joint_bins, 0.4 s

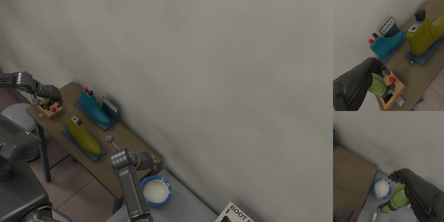R joints 112 53 -85 122 -101 89 -111, 440 -177 189, -1 0 -100, 100 0 -1, 86, tips 15 -4 124, 21 97 126, 3 97 126, -12 98 122, -28 98 106. L joints 92 98 -89 133 76 -58 28, 366 353 56, 0 -1 -100, -98 19 0, 17, tips 15 -24 124, 16 -69 125, 6 -44 73, -10 -40 65, -22 -39 59. Torso joints 226. Camera -80 -638 1419, 50 39 -77, 76 -63 17

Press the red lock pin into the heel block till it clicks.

128 128 128 128 128 128 128 231 128 128 128 128 128 128 128 128 128 128 128 128 128 128 128 124 127 125 129 121 132 131 54 128 128 129 128 127 128 129 128 128 128 128 128 129 127 128 128
